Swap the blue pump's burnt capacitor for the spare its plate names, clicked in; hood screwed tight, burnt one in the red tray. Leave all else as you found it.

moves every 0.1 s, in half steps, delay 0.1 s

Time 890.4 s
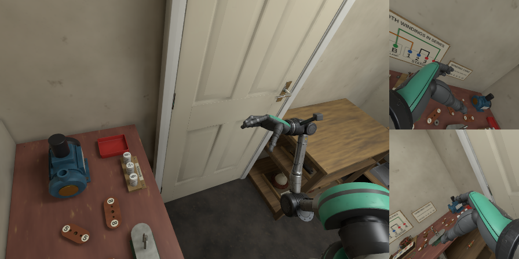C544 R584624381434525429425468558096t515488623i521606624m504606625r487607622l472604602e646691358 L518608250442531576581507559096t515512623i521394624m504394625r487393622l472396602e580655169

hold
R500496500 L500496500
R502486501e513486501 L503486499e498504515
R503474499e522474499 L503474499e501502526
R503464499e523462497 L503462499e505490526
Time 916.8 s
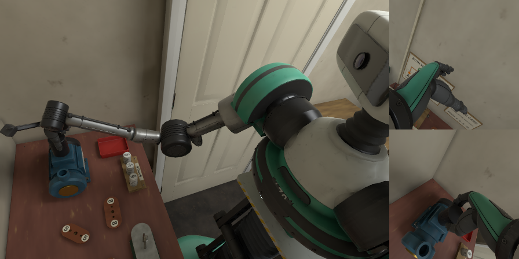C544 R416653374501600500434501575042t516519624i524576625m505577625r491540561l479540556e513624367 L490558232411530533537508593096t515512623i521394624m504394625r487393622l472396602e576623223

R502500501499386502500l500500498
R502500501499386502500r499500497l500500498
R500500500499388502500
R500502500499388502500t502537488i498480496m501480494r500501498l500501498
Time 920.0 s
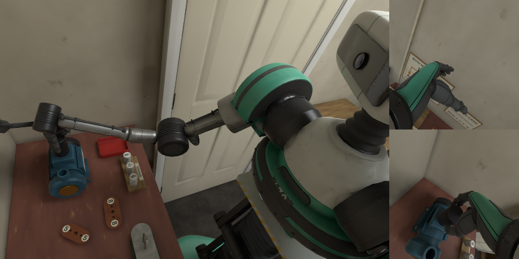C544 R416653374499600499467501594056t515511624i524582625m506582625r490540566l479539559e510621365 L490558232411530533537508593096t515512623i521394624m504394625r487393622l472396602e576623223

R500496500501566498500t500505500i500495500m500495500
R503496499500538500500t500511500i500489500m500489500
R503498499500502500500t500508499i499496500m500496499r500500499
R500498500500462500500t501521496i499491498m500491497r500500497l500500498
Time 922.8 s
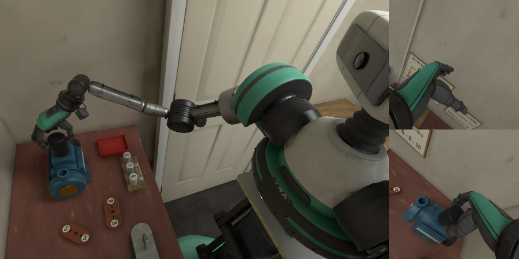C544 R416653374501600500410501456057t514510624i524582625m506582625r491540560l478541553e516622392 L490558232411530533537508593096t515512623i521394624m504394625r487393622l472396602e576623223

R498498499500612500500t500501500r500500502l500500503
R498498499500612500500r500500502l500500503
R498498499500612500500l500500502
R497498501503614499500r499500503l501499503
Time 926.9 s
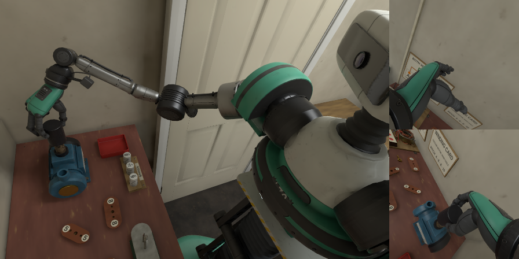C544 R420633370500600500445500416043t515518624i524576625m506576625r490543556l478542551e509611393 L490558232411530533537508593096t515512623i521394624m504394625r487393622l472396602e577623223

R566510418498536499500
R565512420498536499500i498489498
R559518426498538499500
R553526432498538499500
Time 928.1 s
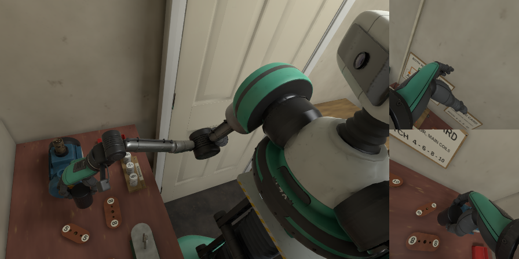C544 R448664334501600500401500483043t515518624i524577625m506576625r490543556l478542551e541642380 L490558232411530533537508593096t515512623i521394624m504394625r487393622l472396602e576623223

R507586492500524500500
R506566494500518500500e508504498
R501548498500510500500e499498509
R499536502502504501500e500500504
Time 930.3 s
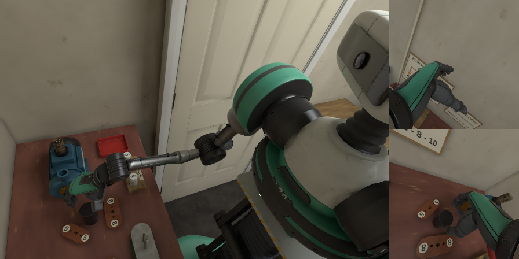C544 R449673333499600494400500506057t515511624i524583625m506583625r490540562l479540556e545644377 L490558232411530533537508593096t515512623i521394624m504394625r487393622l472396602e576623223

R485396528470516503500r500500502
R480400537467518504500t500503500i500497500m500497500r500500502l501500503
R474416554466518505500i500498500m500499500
R468438572468518506500t501510500i499495500m500496500r500500499l500500499
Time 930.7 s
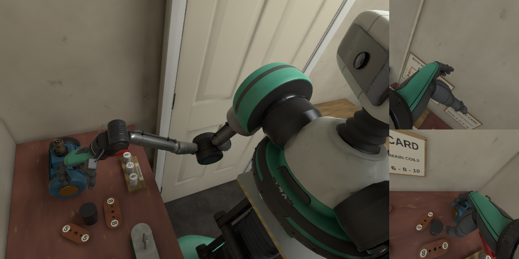C544 R445651339494596474402499518055t515511624i524582625m506582625r490540565l479539559e542643377 L490558232411530533537508593096t515512623i521394624m504394625r487393622l472396602e577623223

R461466588470518507500t500501500i500499500m500499500r500500501l500499500
R456488600471516508500t501509499i500495499m500495499r500500499l500500499
R456504604475516511500t500498500i500499500m500499500r500500501l500500501
R457510605475516511500
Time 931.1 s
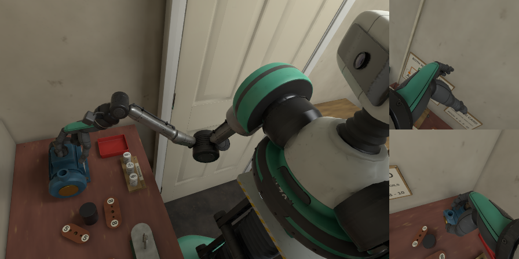C544 R437642356485587454405500530046t515517624i524578625m506579625r490540566l479539559e541642379 L490558232411530533537508593096t515512623i521394624m504394625r487393622l472396602e577623223

R457512605475516511500i500502501
R456514600476514509500t500499500i500501500
R457526572481512507500t500506500i500497500m500498500
R459536541484510507500t500501500i500498500
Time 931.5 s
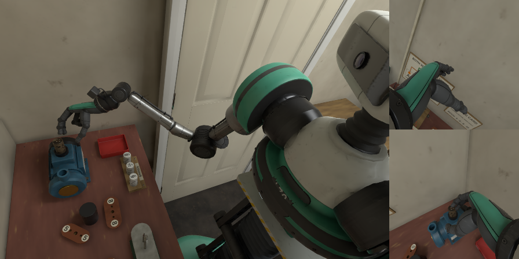C544 R427644377473576440409500541047t515516624i524578626m506578625r490540566l478539560e539641383 L490558232411530533537508593096t515512623i521394624m504394625r487393622l472396602e577623223

R468536506t500507499i500496499m500496499r500500499l500500499
R482530484499504502500t500498500i501500500m501500500r499500500l501500500
R493518481i500501500m500501500
R497508489r500500501
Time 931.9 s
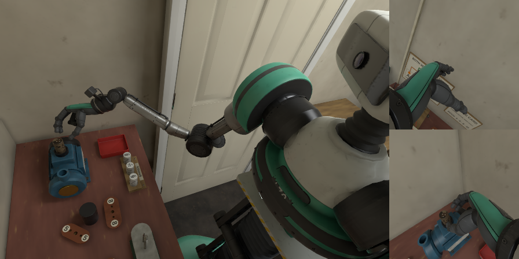C544 R420651381468570436411500545039t515521624i524575625m506575625r490540565l479539559e537640382 L490558232411530533537508593096t515512623i521394624m504394625r487393622l472396602e577623223

R500502496500500500500
hold
R500500500
hold
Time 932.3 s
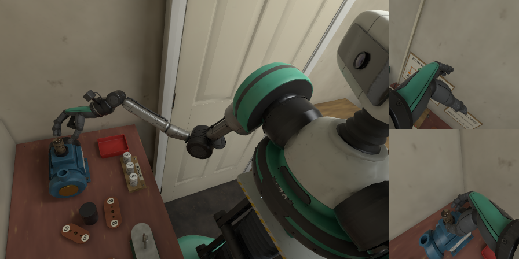C544 R420652380468570437411500545044t515517624i524576625m506577625r490540566l479539559e537640381 L490558232411530533537508593096t515512623i521394624m504394625r487393622l472396602e577623223

R499500497
R495512490i500499500m500499500
R489524479t500503500i500497500m500498500
R488526477t500508500i500492500m500492500
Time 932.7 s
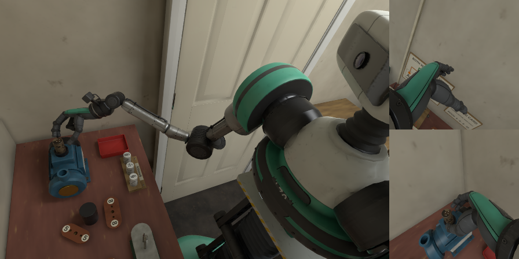C544 R419654378468571437411500545044t515517624i524576625m506576625r490540566l479539560e537640381 L490558232411530533537508593096t515512623i521394624m504394625r487393622l472396602e577623223

R491520480500502500500t500512500i500488500m500489500
R494512487501502498500t500511500i500489500m500489500
R497506493499502497500t500499500i500500499m500501500
Rt500503499i499499499m500501499r500500498l500500499
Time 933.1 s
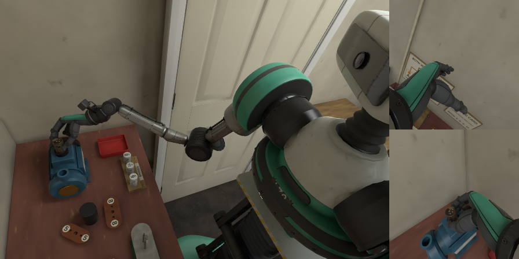C544 R417657375468571437411500546025t515526625i524567626m506567625r490540566l479539560e536640378 L490558232411530533537508593096t515512623i521394624m504394625r487393622l472396602e576623223

R500504496500498500500t501511497i499497498m500498498r500500497l500500497
Rt501514496i499494498m500494498
Ri499494498r500500497l501500497
Rt501513496i499491498m500492498r500500497
Rl501501498
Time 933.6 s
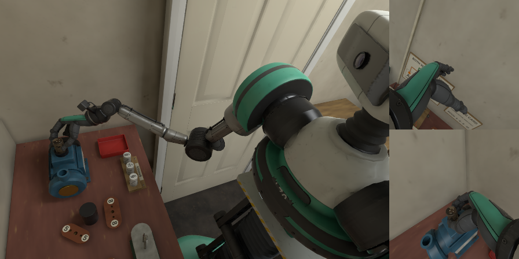C544 R417658375468571437411501546024t515529623i523567624m506568624r490540562l479539556e536640378 L490558232411530533537508593096t515512623i521394624m504394625r487393622l472396602e577623223

Rt501517495i499490498m500490497r500500497l500500498
R500498500t503529489i498484496m499485495l500500498
R501496498t504534485i498482494m499483493r500501497l500500498
R501490498t504535485i498481494m499482493l500501498
R501482498
R501474498r499501498l500501499
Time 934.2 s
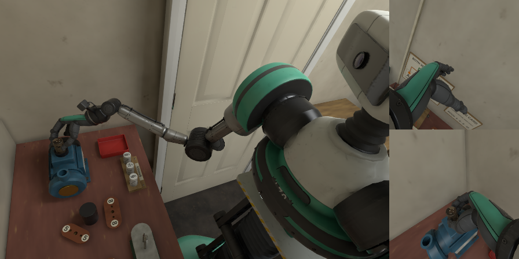C544 R417658375468571437411501546022t515529623i524566625m506567624r490541558l479540553e536640378 L490558232411530533537508593096t515512623i521394624m504394625r487393622l472396602e577623223

R503466499501500503500i497481493l500501499
R502458501
R503476499r500502499l500501499
R500488500
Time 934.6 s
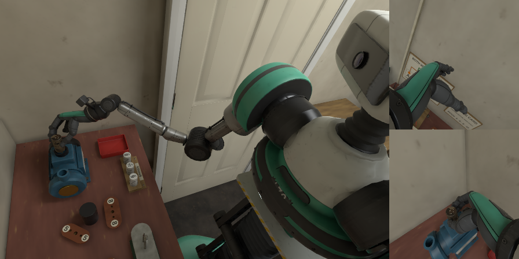C544 R417652375468571437411500546022t515529624i523566625m505566625r490541556l478541551e535639379 L490558232411530533537508593096t515512623i521394624m504394625r487393622l472396602e576623223

hold
R499500502
hold
hold
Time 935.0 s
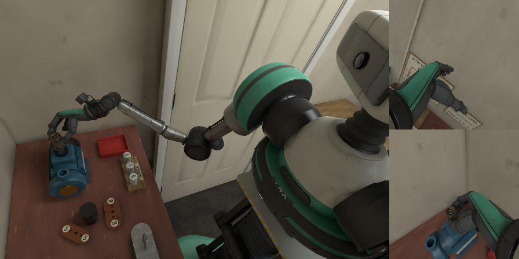C544 R417651375468571437411500546022t515529624i523566625m505566625r490543556l478542551e535639379 L490558232411530533537508593096t515512623i521394624m504394625r487393622l472396602e577623223

hold
R500498500
R500498500
hold
hold
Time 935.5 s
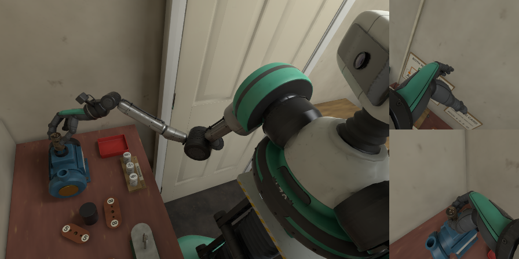C544 R417651375468571437411500546022t515529624i523566625m505566625r490543556l478542551e535639379 L490558232411530533537508593096t515512623i521394624m504394625r487393622l472396602e577623223

hold
R513484513t504532486i498482494m500484493
R526472530500502500500t503527489i499485495m500486495
R543478549500512500500t503524492i499487496m500488496
R555494564500524500500t502521493i498488496m500489496
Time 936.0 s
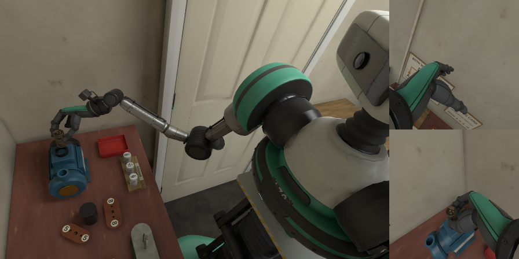C544 R419648378467571438411500546022t515529624i524566625m506567625r490543556l478542551e536640380 L490558232411530533537508593096t515512623i521394624m504394625r487393622l472396602e577623223

R563508573500532500500t502520494i498489497m500490497e568522511
R566516577500536500500t502518494i498490497e577518523
R565522574498536499500t502518495m500491497e583512534
R561530570498536499500t502517495i499491497e583504541
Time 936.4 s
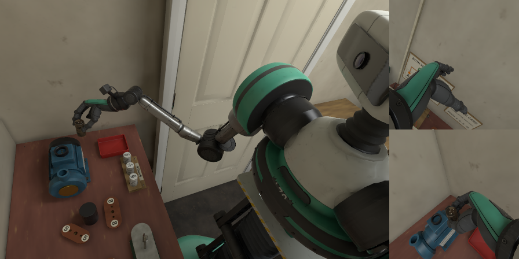C544 R432649393455571446424500564023t515528624i524566625m506567625r490543556l478542551e550644383 L490558232411530533537508593096t515512623i521394624m504394625r487393622l472396602e577623223

R553546563500532500500m500492497e579498539
R545562553500526500500t502517495i499492498e568496530
R534578540500518500500t502516495e554494519
R526592527500514500500e541492518
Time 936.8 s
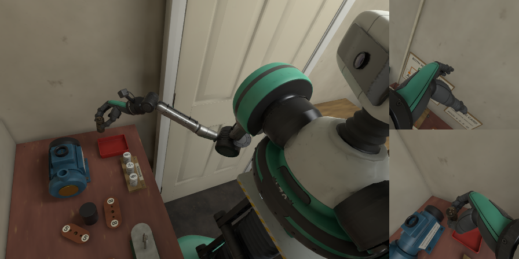C544 R443658407443571458441500580023t515528624i524565625m506567625r490543556l478542551e566644391 L490558232411530533537508593096t515512623i521394624m504394625r487393622l472396602e576623223

R516598517500510500500t502516496e526496507
R512598512500510500500e512498503
R508582507500508500500e504502498
R506562506500506500500e498500499
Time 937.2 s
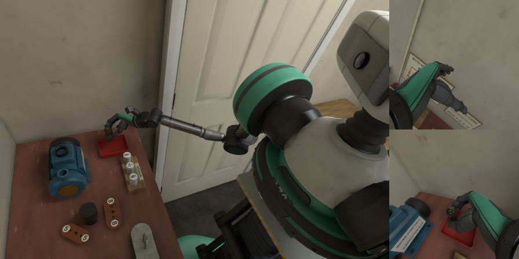C544 R447678412440571463448500585023t515528624i524566625m506567625r490543556l478542551e573643393 L490558232411530533537508593096t515512623i521394624m504394625r487393622l472396602e577623223

R503546502e497498505
R502534501e495498504
R502530501e494502499
R500526500e494504494
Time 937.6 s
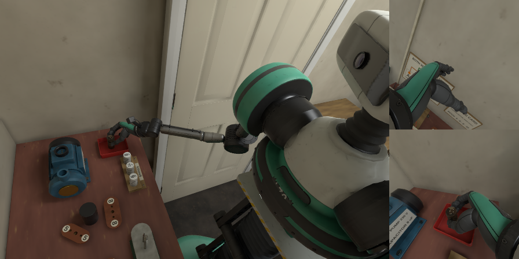C544 R448689413439571464450500587023t515528624i524566625m506567625r490543556l478542551e572643393 L490558232411530533537508593096t515512623i521394624m504394625r487393622l472396602e577623223

R500514500e495502497
Re498500499
hold
hold
